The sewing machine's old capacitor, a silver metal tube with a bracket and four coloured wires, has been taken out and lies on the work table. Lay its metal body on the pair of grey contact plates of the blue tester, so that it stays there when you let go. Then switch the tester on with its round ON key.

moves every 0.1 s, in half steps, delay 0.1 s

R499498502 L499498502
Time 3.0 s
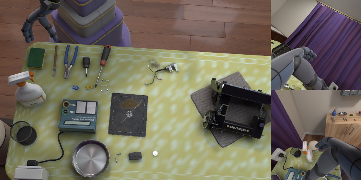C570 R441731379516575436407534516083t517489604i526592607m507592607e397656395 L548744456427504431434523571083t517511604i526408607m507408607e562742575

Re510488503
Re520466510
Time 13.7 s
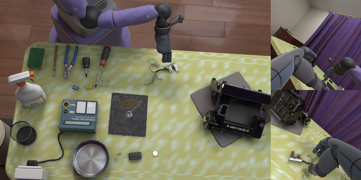C570 R558796401510600498507498400033t517516605i526565606m507565606e476767424 L571778468448504415418522552083t517511604i526408607m507408607e559769587

R498532501e507554511 L498532501e509534498
R498524501e509554511 L496524501e508532500
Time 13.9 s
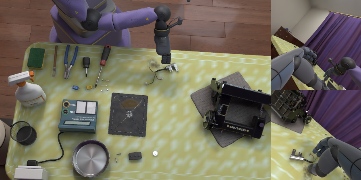C570 R558800402510600499507498400033t517516605i526565606m507565606e476773425 L571782469448504415418522552083t517511604i526408607m507408607e560772588

R496514501e509542513 L496514501e508522500
Re506520514 Le507508498
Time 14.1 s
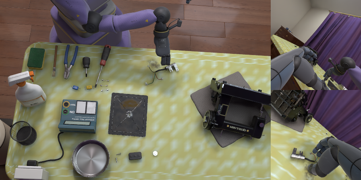C570 R558803402510600499507498400033t517516605i526565606m507565606e477779426 L571785469448504415418522552083t517511604i526408607m507408607e560776588

hold
R498498501
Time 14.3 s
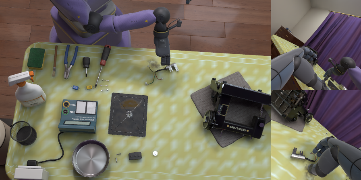C570 R558803402510600498507498400033t517516605i526565606m507565606e478782428 L571785469448504415418523552083t517511604i526408607m507408607e561777588

hold
hold
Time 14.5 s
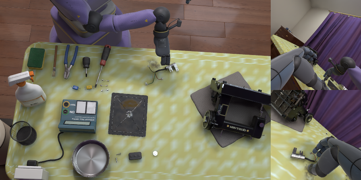C570 R558803402510600498507498400033t517516605i526565606m507565606e478782428 L571785469448504415418523552083t517511604i526408607m507408607e561777588

R502506494 L498498499
R507518490501498498500e503492490
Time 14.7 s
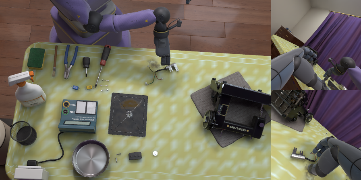C570 R559803402510600498507498400033t517516605i526565606m507565606e478782428 L571785469448504415418523552083t517511604i526408607m507408607e561777588

R516534482501496498500e504484478
R520546477e508478473
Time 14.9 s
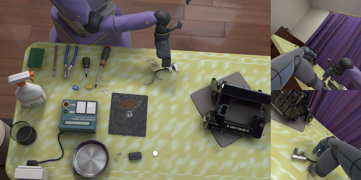C570 R560806400510599499508498400033t517516605i526565606m507565606e478781428 L571785469448504415418522552083t517511604i526408607m507408607e561777588

R512550481500498500500e506484481
R503546490e501492490
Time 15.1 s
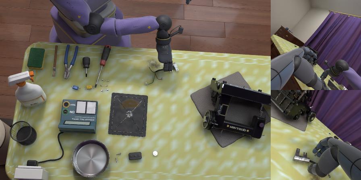C570 R563812398510600499509498400033t517516605i526565606m507565606e479779425 L571785468448504415418522552083t517511604i526408607m507408607e561777588

R499534498e500496494
R498522499e499496496
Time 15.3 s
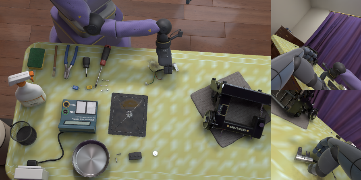C570 R563817397510600499509498400033t517516605i526565606m507565606e479778423 L571785469448504415418522552083t517511604i526408607m507408607e561777588

Re501496498
R498500501
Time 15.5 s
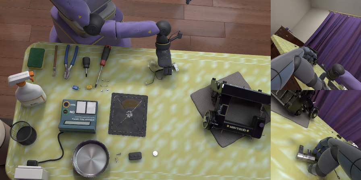C570 R563819397510600499509498400033t517516605i526565606m507565606e479778423 L571785469448504415418522552083t517511604i526408607m507408607e561777588

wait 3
R496500501t500505500i500495500m500495500
Re497496495
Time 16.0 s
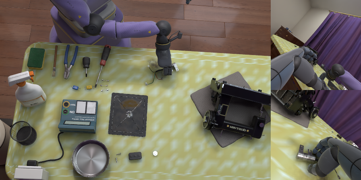C570 R563819397510599499509498400033t517516605i526565606m507565606e479778423 L571785469448504415418522552083t517511604i526408607m507408607e561777588

R494500498
R496498499498498499500t500504500i500495500m500495500
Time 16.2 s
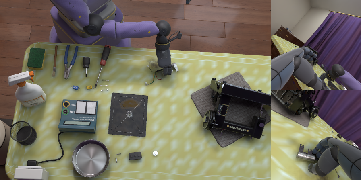C570 R563820397510599499509498400027t517519605i526561606m507561606e478778422 L571785469448504415418522552083t517511604i526408607m507408607e561777588

Rt500503500i500496500m500496500
Rt500503500
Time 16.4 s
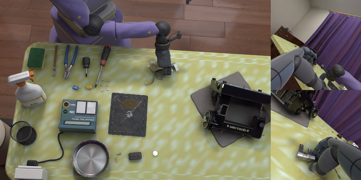C570 R563820397510599499510498401023t517521605i526559606m507559606e478778422 L571785469448504415418522552083t517511604i526408607m507408607e561777588

Rt500501500i500499500m500499500
Rt500504499i500497499m500499500
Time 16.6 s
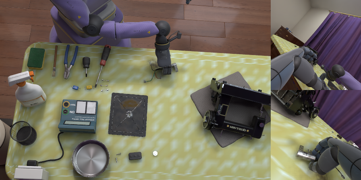C570 R563820397510599498510497401019t517522605i526557606m507557606e478778422 L571785469448504415418522552083t517511604i526408607m507408607e561777588

Rt500501500i500499500
Rt500504499i500496499m500498499
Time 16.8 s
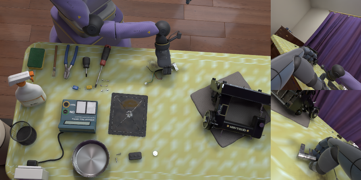C570 R563820397510599498510497401018t517523605i526556606m507556606e478778422 L571785469448504415418522552083t517511604i526408607m507408607e561777588

Rt500505499i500495499
Ri500496499
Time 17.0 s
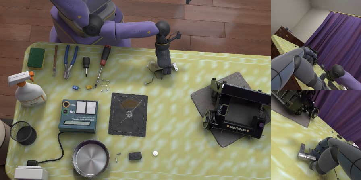C570 R563820397510599498510497401016t517524605i526556606m507556606e478778422 L571785469448504415418522552083t517511604i526408607m507408607e561777588

Rt501506499i500496499m500498500
hold
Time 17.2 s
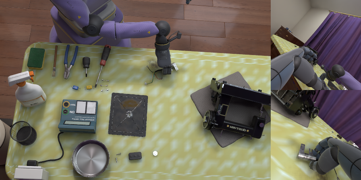C570 R563820397510599498510497401015t516525605i526555606m507555606e478778422 L571785469448504415418522552083t517511604i526408607m507408607e561777588

Ri500496499
R498492499t501506499i500495499m500498500
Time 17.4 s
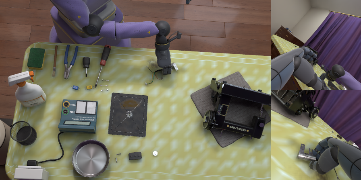C570 R563820397510599498510497401014t516525605i526555606m507555606e478778422 L571785469448504415418522552083t517511604i526408607m507408607e561777588

R498484499e503490490
R496468499m500497499e501482477
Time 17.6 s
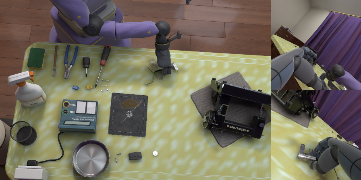C570 R563820397510599498510497401014t516525605i526555606m507555606e478778422 L571785469448504415418522552083t517511604i526408607m507408607e561777588

R494450498501502498500e500472465
R491436495e498466458
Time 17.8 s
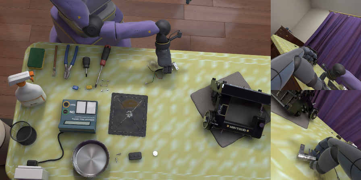C570 R563817397510599498510497401014t516525605i526554607m507554607e478776419 L571785469448504415418522552083t517511604i526408607m507408607e561777588

R484428491e494464457
R484436491t502507498i500495498e493472467
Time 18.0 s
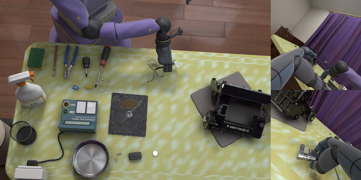C570 R562810396511599498509497400014t516525605i526554606m507554606e477772415 L571785469448504415418522552083t517511604i526408607m507408607e561777588

R487454494
R492474498
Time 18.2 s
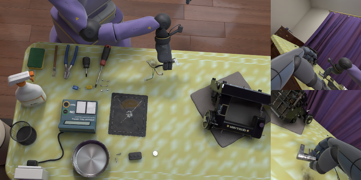C570 R560803395511599498510497400014t516525605i526554606m507554606e476769411 L571785469448504415418522552083t517511604i526408607m507408607e561777588

hold
hold
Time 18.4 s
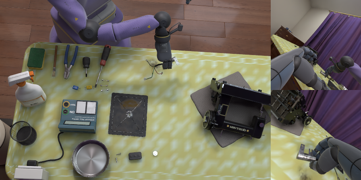C570 R560800395511599499510497401013t516525605i526554606m507554606e476768410 L571785469448504415418522552083t517511604i526408607m507408607e561777588

hold
hold
